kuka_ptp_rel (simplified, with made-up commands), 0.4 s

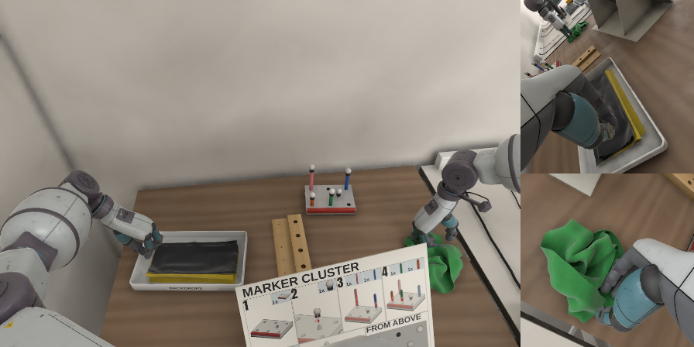R joints 93 59 -112 97 86 -52 -42, 576 -377 35, -8 -46 -89, 15 87 -46, 25, tips 22 35 153, 30 80 155, 6 81 154. L joints 83 50 -84 54 122 -80 -114, 726 454 105, 7 -1 -100, 30 95 1, 0, tips 20 -51 152, 31 -65 155, 6 -63 154. Torso joints 530. Base. Camera 28 240 931, 73 -14 -66, -24 -97 -6

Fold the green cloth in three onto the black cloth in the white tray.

R: PTP_REL {A1 -2.01, A2 2.45, A3 2.29, A4 -0.89, A5 6.34, A6 3.45, A7 -7.40}
R: GRIP(30.9)
R: SET_thumb({thumb_x -0.1, thumb_y -2.1, thumb_z 0.0})
R: SET_index({index_x -0.1, index_y 3.4, index_z -0.6})
R: SET_middle({middle_x 0.0, middle_y 2.6, middle_z 0.5})
L: GRIP(0.1)
